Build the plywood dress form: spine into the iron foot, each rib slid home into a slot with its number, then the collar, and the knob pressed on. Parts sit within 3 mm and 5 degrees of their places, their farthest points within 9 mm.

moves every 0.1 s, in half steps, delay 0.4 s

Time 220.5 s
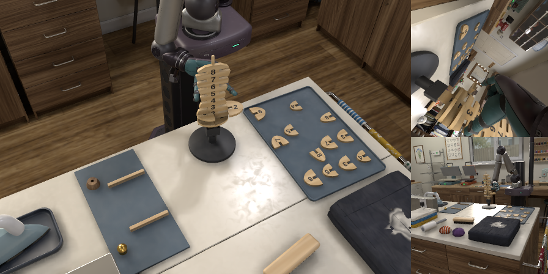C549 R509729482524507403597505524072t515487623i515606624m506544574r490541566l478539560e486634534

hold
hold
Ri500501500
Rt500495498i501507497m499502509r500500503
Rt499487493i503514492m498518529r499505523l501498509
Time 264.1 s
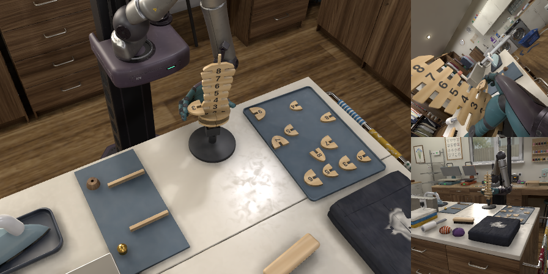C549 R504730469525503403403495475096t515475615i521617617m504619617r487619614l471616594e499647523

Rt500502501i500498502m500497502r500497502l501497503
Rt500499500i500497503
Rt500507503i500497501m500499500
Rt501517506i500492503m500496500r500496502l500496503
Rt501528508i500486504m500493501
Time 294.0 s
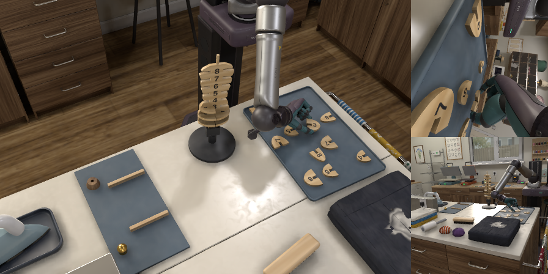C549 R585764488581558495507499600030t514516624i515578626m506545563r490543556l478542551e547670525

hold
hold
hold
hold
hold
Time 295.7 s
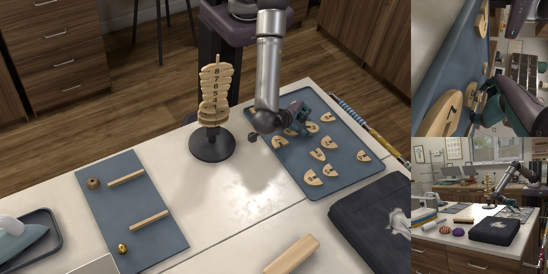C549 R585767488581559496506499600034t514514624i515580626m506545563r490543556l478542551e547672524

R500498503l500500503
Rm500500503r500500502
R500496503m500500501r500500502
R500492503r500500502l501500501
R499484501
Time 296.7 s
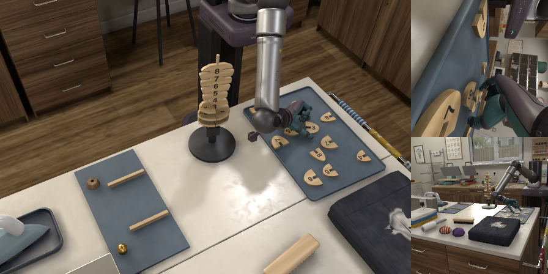C549 R585766488581558496506499600045t515506624i515588626m506543574r490541565l479540558e547671525

R502474510497556500500
R503478511497568500500
R503482511500576500500
R503486511500580500500t500499500
R505490510500582500500
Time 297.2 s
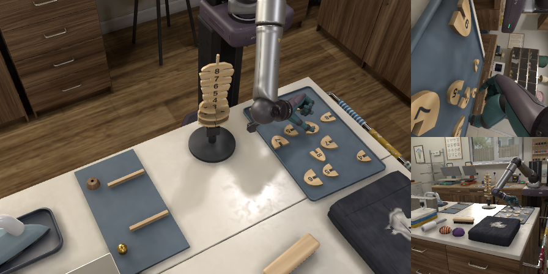C549 R585759488580559487516500599039t515510624i515585626m506544574r490540566l479539559e546664529

R506492508500582500500
R508494510501582499500
R508494510501582499500
R508496510501582499500
R508496510501580499500r500500499
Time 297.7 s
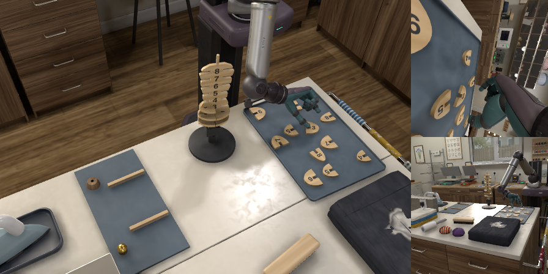C549 R586756488565558451560500580042t515508624i515586626m506543575r490540567l478539560e544650539

R506498508501580499500
R507498507501582499500
R506498505501582499500
R507500504501582499500
R506500503500582500500
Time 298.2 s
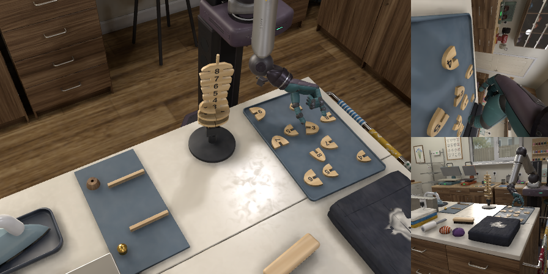C549 R587755488531558425593499537042t515508624i515586626m506543575r490540566l478539560e545641548

R507500501500584500500
R508500500499584499500
R508498500499584499500
R508500497499584499500
R508500497499582499500e588522533
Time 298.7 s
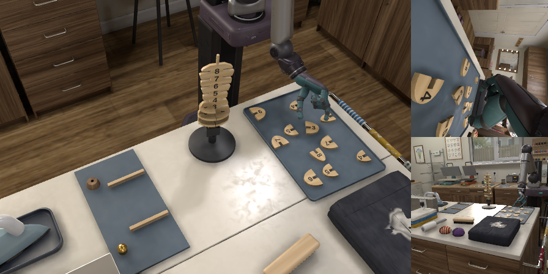C549 R587755488494558419600498491042t515507624i515586626m506543575r490540566l478539560e556638555

R510502495500582500500e579530520
R510502495500582500500e570536506
R508504494500584500500e560542492
R508508494501584501500
R505512494503582500500
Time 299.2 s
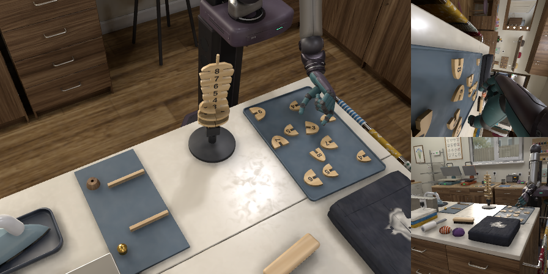C549 R587755488450559437577497436042t515507624i515586626m506543575r490540566l478539560e575640563

R504516496504578501500
R503522497504570501500
R501526499506558500500
R499528499503542500500
R497526500503526500500
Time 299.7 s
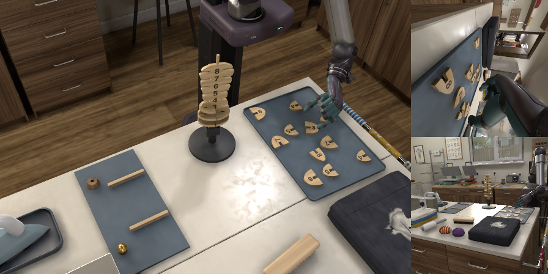C549 R588756488424558471533497406042t515507624i515586626m506543575r490540566l478539560e586648561

R497518500
R497510500500506500500
hold
hold
hold
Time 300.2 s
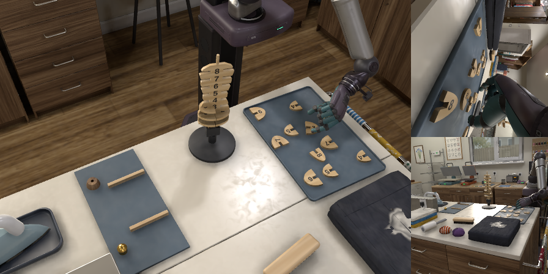C549 R588761488419559502497500400042t515507624i515586626m506543575r490540566l478539560e591658554

hold
hold
hold
R496498499
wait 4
R497506500
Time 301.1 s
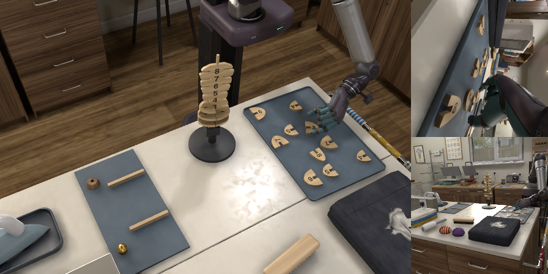C549 R588762488419558504495500400042t515507624i515586626m506543575r490540566l478539560e591659553

R497512500500502500500
R496524499
R494530497501504499500
R493530499
R494526500
hold
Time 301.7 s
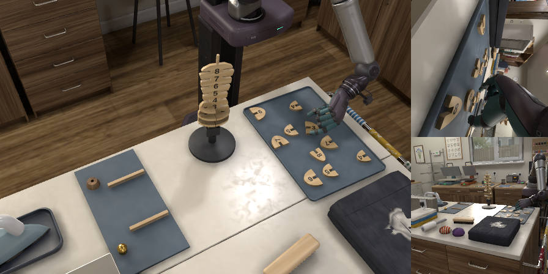C549 R588763488419558504494500400042t515507624i515586626m506543575r490540566l478539560e592660553

R497508500
Rt501503500i501498500m500500499l501500499
Rt502508500i502493500m500500497r500501498l501500498
R497504500500500500500t502513500i502489500r500500497l501500497
Rt503512500i502488500m500500497r500500497
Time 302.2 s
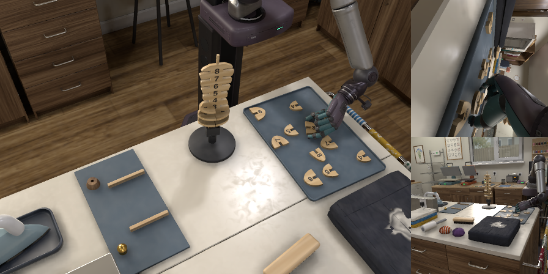C549 R587768488419559506493500400042t514507624i514586626m506543575r490540566l478539560e593663550

R497504503t503511499i502488499m500500497r500500497l501500497
Rt503510499i502488499m500500497r500500497
Rt503510499i502487499m500500497r500500497l500500498
Rt503511499m500500497r500500497l500500498
Ri502486498m500500497l500500498
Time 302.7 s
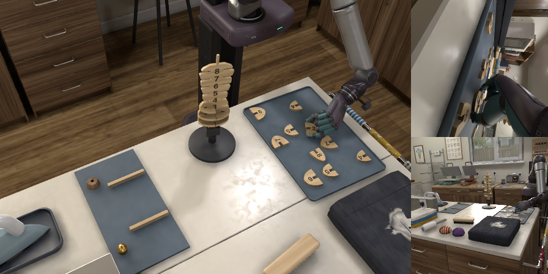C549 R587768487419558505493499400031t513516624i514581626m506543571r490540563l479539557e593664550

Rm500500497r500501498l500501498
R497502503
R497494503m500501498r499501498l500501499
R495482503
R490466502
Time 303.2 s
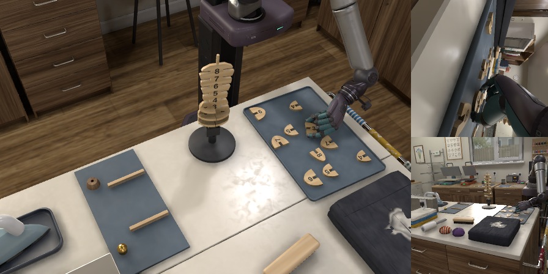C549 R587768487419558505493499400030t513517624i514580625m506543566r491540559l479539553e593664550

R481450497t501513498m500501499r500502499l500501499
R460436491
R433426485501498501500
R404416478501496501500e439428523
R381410474501492501500e428422529
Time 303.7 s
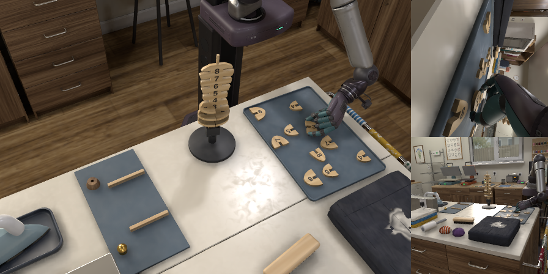C549 R587765488419559506493500400031t515516625i515579625m506544564r490541557l479541552e592662551

R370406472503488503500
R361406472502486504500
R357408474503480505500t500512498i502488499
R354412477502476507500
R353416481502472507500
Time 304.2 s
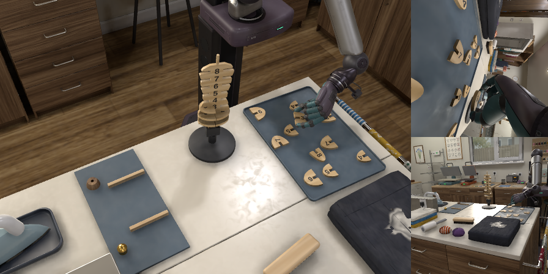C549 R572751484419558504495501400031t515516625i515579625m506545563r490543556l478541551e583651554

R357422482502472507500
R367436483500478506500
R386452484500484503500
R413470486
R439484491
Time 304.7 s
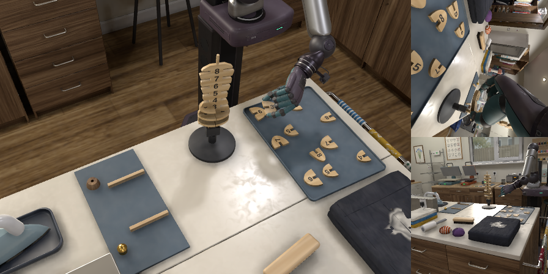C549 R545734478417555493510502400031t514516624i516579625m506545563r490543556l478541551e566636563

R461492495
hold
hold
hold
hold
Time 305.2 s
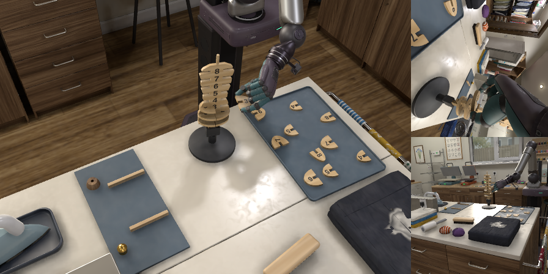C549 R527726475417554486518503402031t514516624i516579625m506545563r490543556l478541551e556630569

hold
hold
R500500503
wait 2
R492500500499504499500
R482500500497506500500
R474498499497508500500
R470498497497508500500
R471496496499506499500
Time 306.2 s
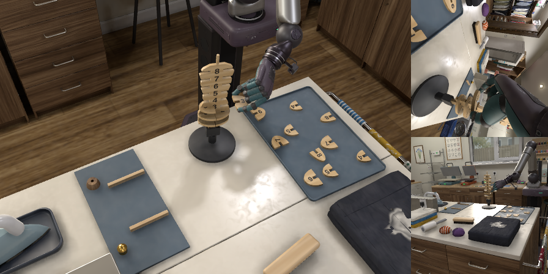C549 R525726475417554486518503402031t514516624i516579625m506545563r490543556l478541551e555630569

R473496497500504497500
R476496497501500493500
R480494498501500493500
R486494498501500493500
hold
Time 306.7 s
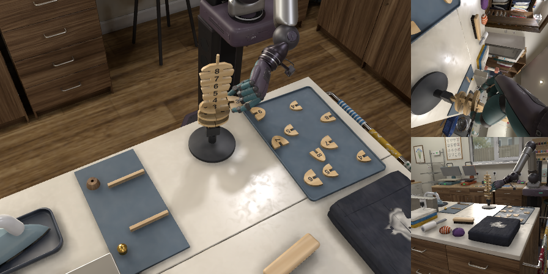C549 R521726475416554489514501401031t514516624i516579625m506545563r490543556l478541551e555631568

hold
hold
hold
hold
Rt501509499i500491499
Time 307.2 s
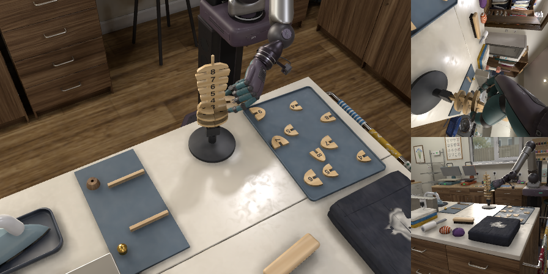C549 R518725474419557489514501401031t514516624i516579625m506545563r490543556l478541551e553630569

Rt500503500i500497500
Rt500499500i500501500
Rt499497500i500503500
Rt499495500i500505500
Rt500491500i500508500m500499505r500500503l500499501
Rt501494500i500505500m500498507r500499504l501498505
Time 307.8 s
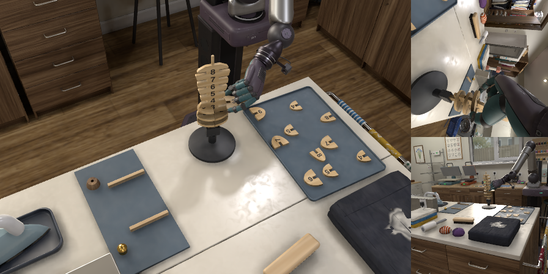C549 R518725474419557489514501401032t514515625i516579625m506545563r490543556l478541551e553630569

Rm500498508r500498507l500499504
Rm500500506r500499504l500499503
Ri499499500r500501503l500500502
R500500503t500494500i499506500m500501502r500500502
R509498505t500482499i500518499l501500502
